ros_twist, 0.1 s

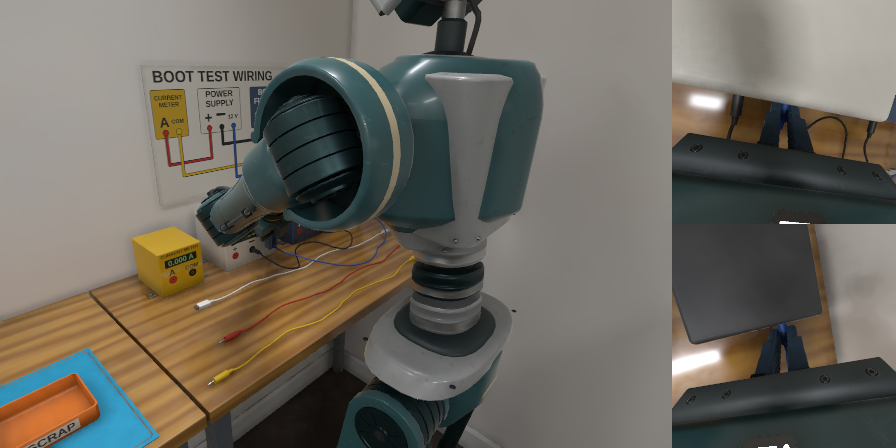R 547 -531 870, 36 -42 -84, -2 -90 44, 10. L 551 -127 869, 38 -26 -89, -1 -96 28, 11. Base. Camera -241 535 1359, 59 -71 -39, -75 -66 4

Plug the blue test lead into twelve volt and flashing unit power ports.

right_twist: {linear: {x: -0.039, y: 0.000, z: -0.010}, angular: {x: 0.00, y: 0.05, z: 0.03}}
right_gripper: {position: 0.000}
left_twist: {linear: {x: -0.038, y: 0.001, z: -0.010}, angular: {x: -0.04, y: 0.12, z: 0.03}}
left_gripper: {position: 0.000}
cmd_vel: {linear: {x: 0.000, y: 0.000}, angular: {z: 0.00}}
